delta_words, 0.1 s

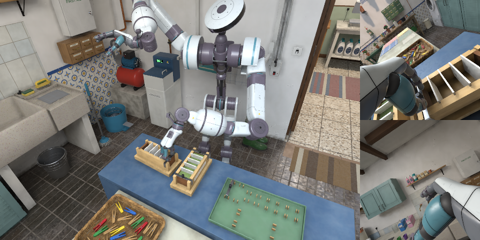R -438 356 1216, -85 30 -44, -53 -39 75, 119, tips 21 -14 152, 30 130 154, 6 130 155. L -110 913 926, 0 100 -3, 56 2 83, 24, tips 21 -36 153, 30 -80 154, 5 -80 154. Base. Camera 1024, -3 58 81, 100 5 0

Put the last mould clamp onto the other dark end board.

R right 0 L right 1 up 19 near 1 close 1i500501500m500500500 B500500500
